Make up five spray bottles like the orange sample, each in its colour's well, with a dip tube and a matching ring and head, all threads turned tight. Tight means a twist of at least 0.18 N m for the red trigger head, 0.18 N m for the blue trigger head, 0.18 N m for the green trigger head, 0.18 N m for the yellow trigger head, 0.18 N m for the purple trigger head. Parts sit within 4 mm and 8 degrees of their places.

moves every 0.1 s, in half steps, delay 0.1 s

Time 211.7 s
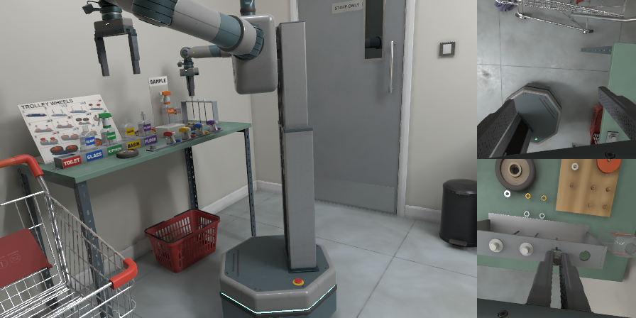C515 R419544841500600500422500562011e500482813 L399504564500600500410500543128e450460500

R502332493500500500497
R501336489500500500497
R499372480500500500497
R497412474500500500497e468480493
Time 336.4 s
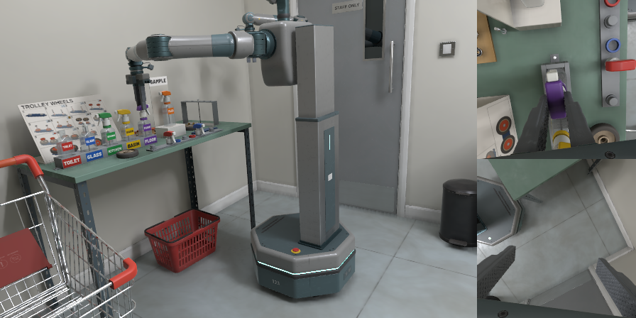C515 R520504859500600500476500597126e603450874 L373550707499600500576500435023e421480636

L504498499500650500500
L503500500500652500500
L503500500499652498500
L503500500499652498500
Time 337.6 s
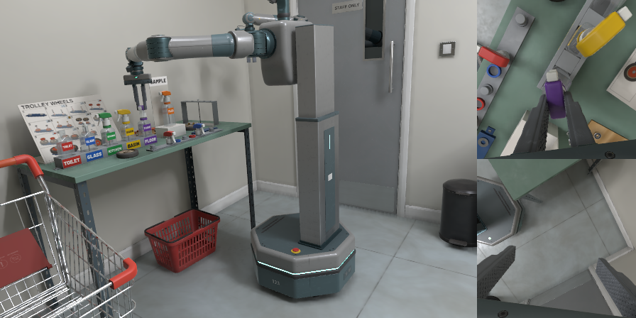C515 R520504859500600500476500597126e603450875 L373550707500600500400500507023e421481636

L503498500500650500500
L503498500500652500500
L503498500500652500500e496498508
L503498500500652500500
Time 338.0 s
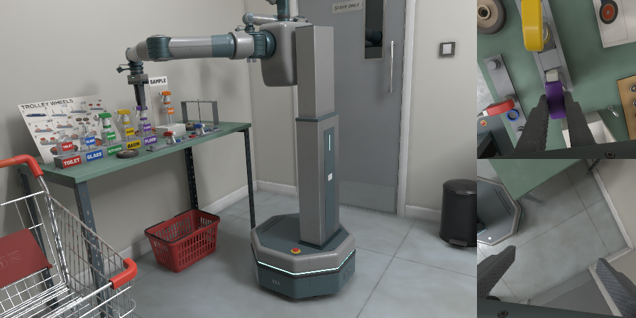C515 R520504859500600500476500597126e603450874 L373550707500600500447500585023e421481636

L503498500500650500500
L503498500500650500500
L503498500500648500500
L503498500500632500500
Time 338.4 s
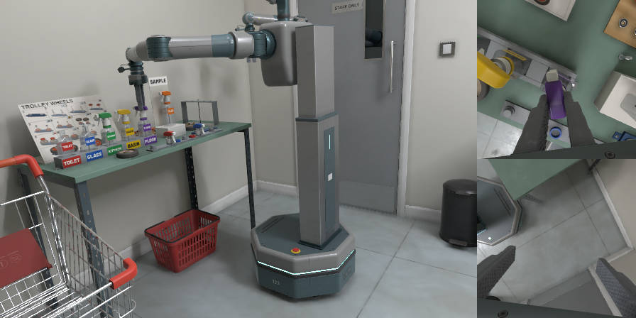C515 R520504859500600500476500597126e603450874 L373551707499600500516500599023e421481636

L503498500500610500500e496498508
L503498500500572500500
L503498500502540499500
hold
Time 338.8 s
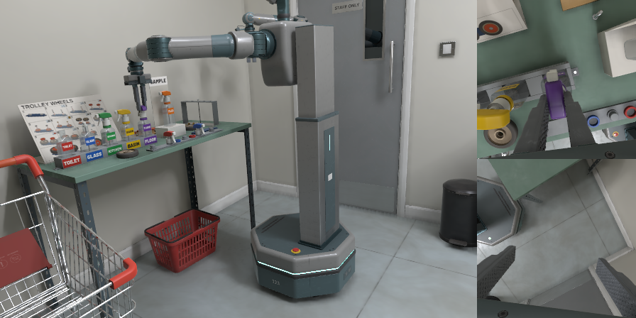C515 R520504859500600500476500597126e603450874 L373551707499600500574501567023e421481636

hold
hold
hold
L504498499500500500529
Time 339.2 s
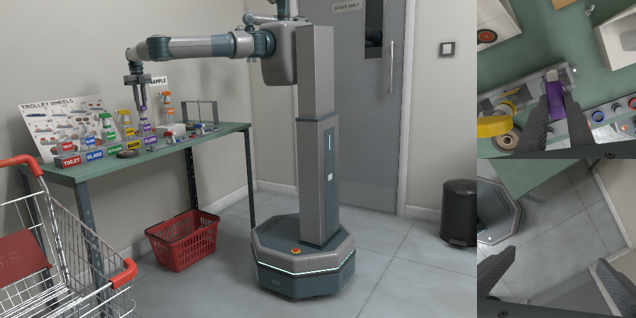C515 R520504859500600500476500597126e603450875 L372551707500600500577500564023e421481636

hold
hold
hold
L502488499502496499500
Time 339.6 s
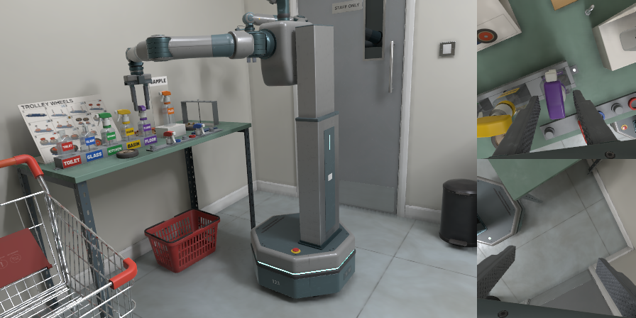C515 R520504859500600500476500597126e603450875 L373551707500600500577500564052e421481636

L502468499500488500500
L502454499500470500500
L503452500500444500500
L503464500500414500500
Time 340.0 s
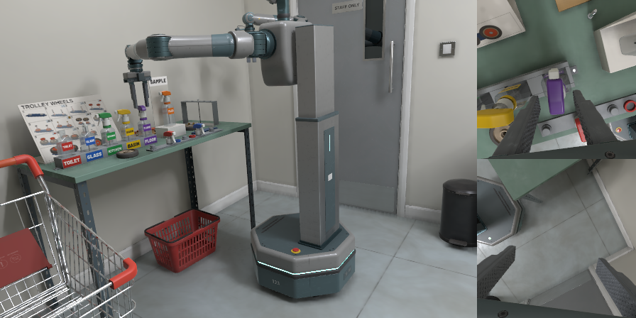C515 R520504859500600500476500597126e603450875 L373545707500600500568500574052e421479636

L503478500500386500500
L503490500500364500500e498490507
L503496500500352500500
L503496500500346500500
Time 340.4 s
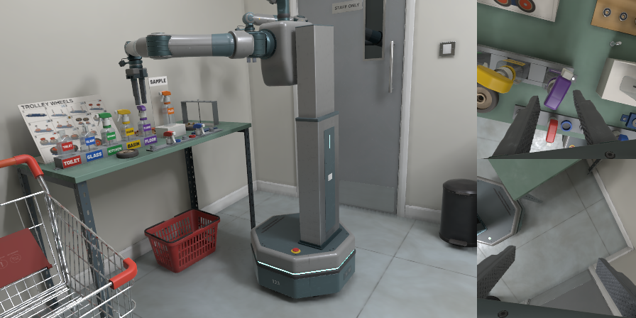C515 R520504859500600500476500597126e603450875 L373543707500600500516500599052e421479636

L502496499500344500500
L502496499501344502500
L502498499501344502500
L503500497501344502500e500498500
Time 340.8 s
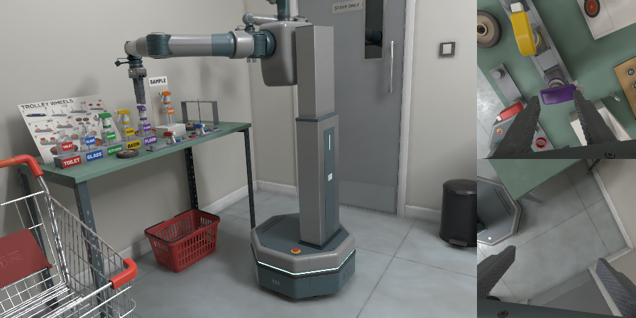C515 R520504859500600500476500597126e603450874 L373543707500600500428500569052e421478636

L504498499500344500500
L503498500502344499500
L503498500502344499500
L502498499500344500500e500500503
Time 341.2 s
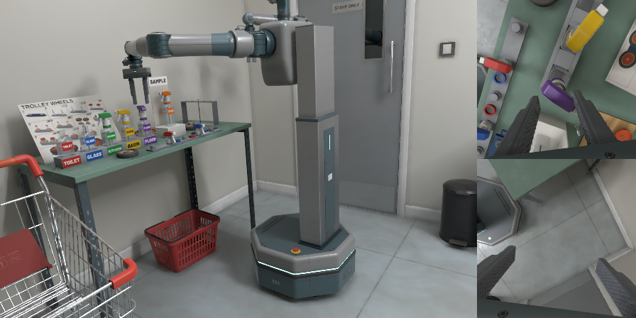C515 R520504859500600500476500597126e603449875 L373543707500600500400500491052e421478636

L502498499500344500500
L502498499500344500500
L503498500500344500500e500496503
L503498500500344500500
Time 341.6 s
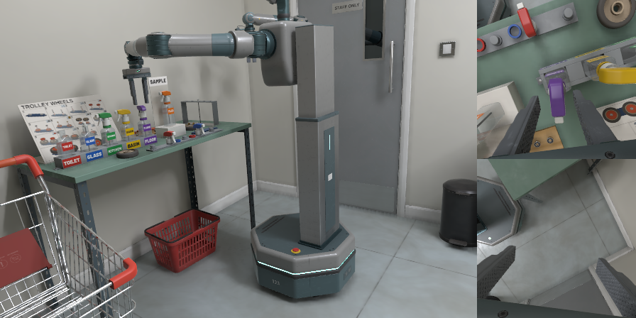C515 R520504859500600500476500597126e603450874 L373543707500600500442500418052e421478636

L503498500500344500500
L503496500500344500500
L502496499500344500500e500494503
L502498499500344500500
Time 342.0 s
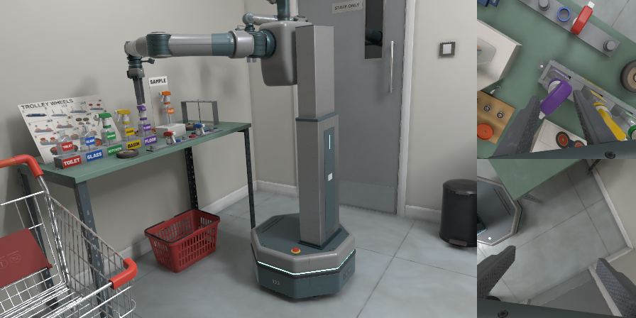C515 R520504859500600500476500597126e603450874 L373543707500600500525500403052e421478636

L502498499500344500500
L504498499500344500500
L504498499500344500500
L503502500500350500500
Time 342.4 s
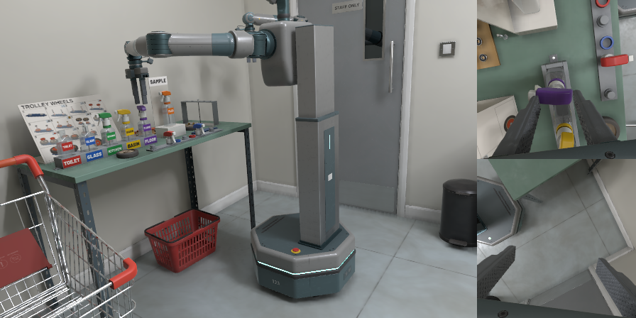C515 R520504859500600500476500597126e603450874 L373543707500600500590500456052e421477636

L502510499500366500500e496498508
L502522499500394500500
L502540499500426500500
L503544500500454500500
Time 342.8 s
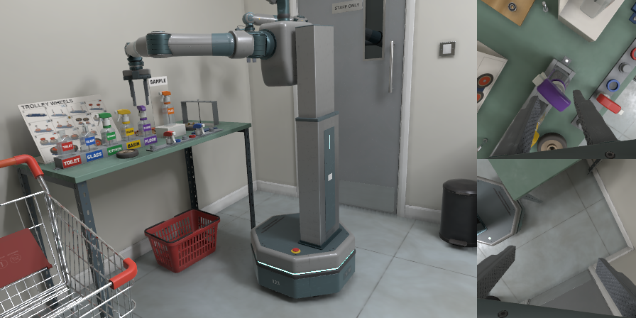C515 R520504859500600500476500597126e603450874 L373545707500600500599500514052e421477636

L503534500
L503516500500490500460
L503504500500498500460
L504500499500500500465
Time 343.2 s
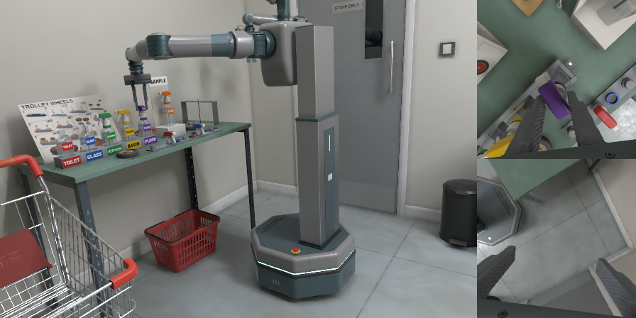C515 R520504859500600500476500597126e603450874 L373551707500600500596500529023e421479636

hold
hold
hold
hold
L502498499500524500500
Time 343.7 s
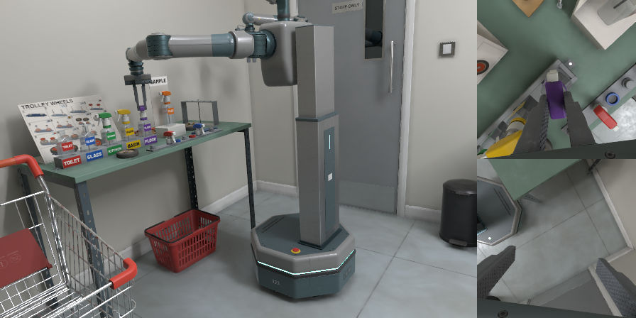C515 R520504859500600500476500597126e603450874 L373551707499600500596501528023e421479636

L502498499500552500500
L502500499500590500500
L503500500500618500500
L503500500500636500500
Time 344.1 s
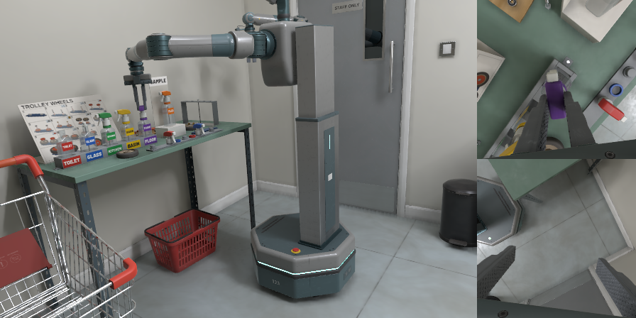C515 R520504859500600500476500597126e603450874 L373551707500600500600500498023e421480636

L503500500500644500500e496498508
L503500500500646500500
L503500500500646500500
L503500500500648500500
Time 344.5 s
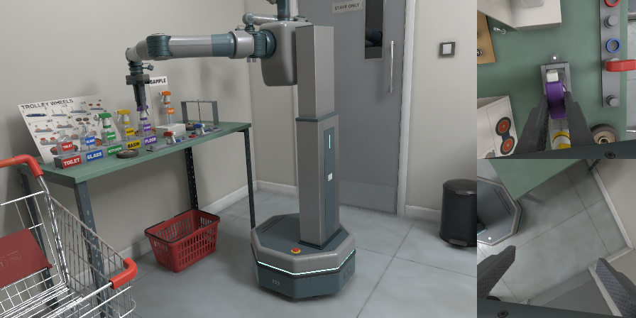C515 R520504859500600500476500597126e603450875 L373551707500600500569500428023e421480636

L503500500500648500500
L503500500500648500500e496500508
L503500500500648500500
L504500499500648500500
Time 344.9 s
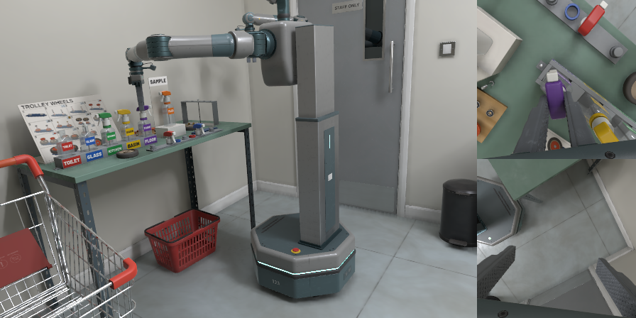C515 R520504859500600500476500597126e603450874 L373551707500600500505500400023e421480636

L503500500500648500500
L503500500500648500500
Re496502501 L502500499500646500500e497498505
L503500500500646500500
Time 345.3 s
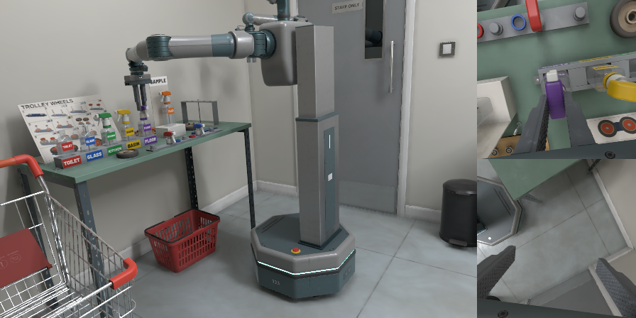C515 R520504859500600500476500597126e603450875 L373551707499600500424499436023e421480636

L503500500500644500500
L503500500500630500500
L503500500502610499500
L503500500502582499500
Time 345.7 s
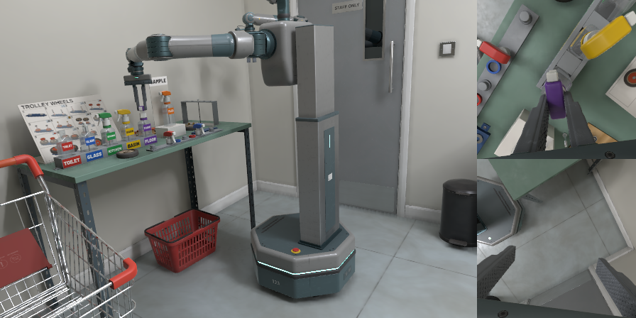C515 R520504859500600500476500597126e603450875 L373551707499600500400499506023e421480636

L503498500502560499500
L503498500500544500500
L503498500500538500500
L503498500500536500500
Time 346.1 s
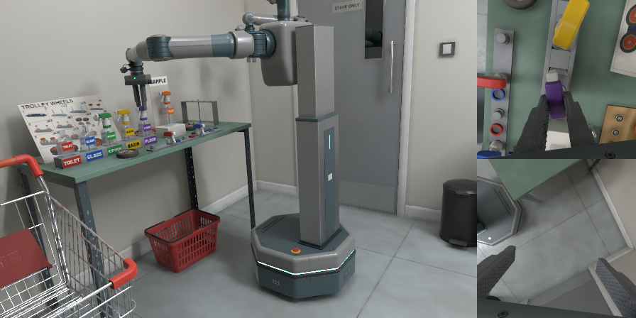C515 R520504859500600500476500597126e603450875 L373551707499600500408500540023e421481636

L503498500502534499500
L504498499502534499500
L504498499502534499500e500494503
L504498499500528500500
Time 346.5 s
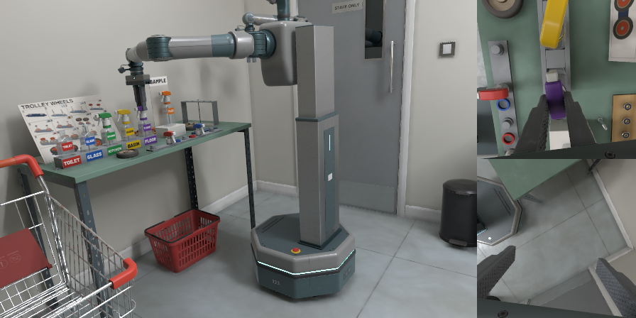C515 R520504859500600500476500597126e603450875 L373551707500600500417500556023e421481636

L503498500500498500500
hold
hold
L502498499
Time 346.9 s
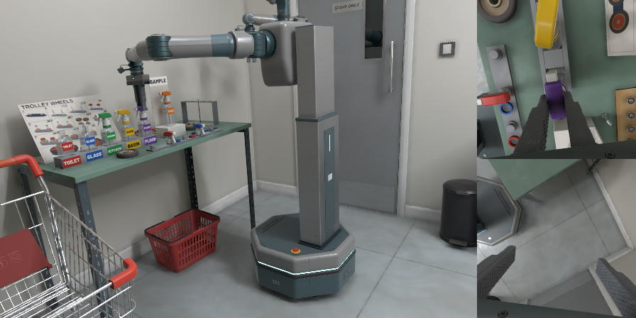C515 R520504859500600500476500597126e603450875 L373551707500600500418500558023e421480636

hold
L502498499500500500521
hold
hold
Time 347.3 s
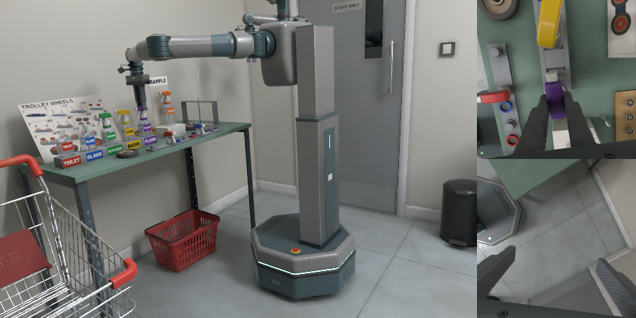C515 R520504859500600500476500597126e603450875 L373551707500600500418500557044e421480636

hold
L503496500
L503486500
L503470500
L508438504501498502500
